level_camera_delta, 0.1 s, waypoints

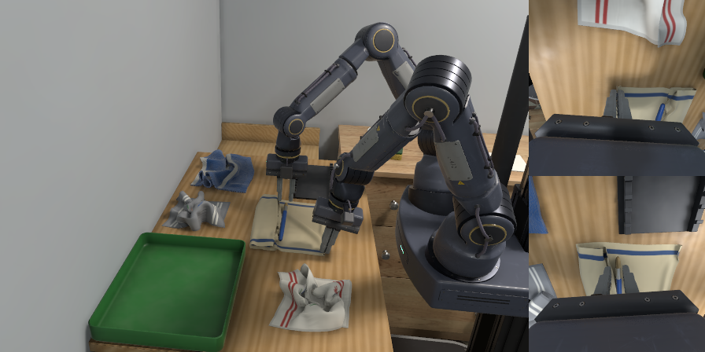R 74 665 1180, 0 100 0, 100 0 -8, 20. L 166 687 966, -21 98 3, -97 -21 13, 2. Base. Camera 706, 1 46 89, 100 -2 0

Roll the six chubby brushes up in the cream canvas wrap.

R504517508 L499499500500500501498 B500500500
